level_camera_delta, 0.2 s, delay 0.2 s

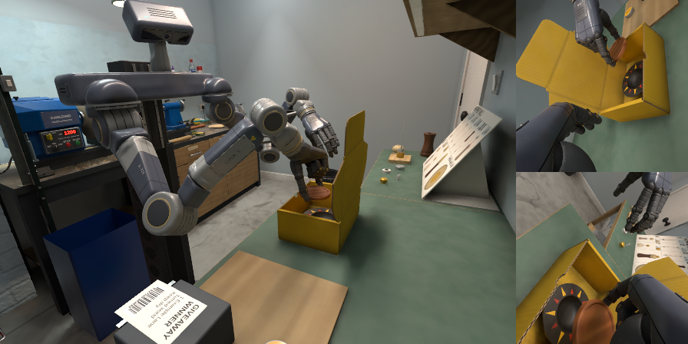R 129 265 620, 28 94 -19, 57 0 82, 51, tips 14 1 124, 14 90 125, 6 45 63, -10 43 56, -22 42 51. L 208 235 868, 35 93 -11, -6 14 99, 96, tips 15 12 123, 21 -106 124, 4 -106 125, -13 -107 122, -28 -104 102. Base. Camera 388, -2 32 95, 100 6 0

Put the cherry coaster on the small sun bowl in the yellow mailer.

R532513531500493500485t501518500i501482500m500499501r500500500l500500500 L500500500 B500500500
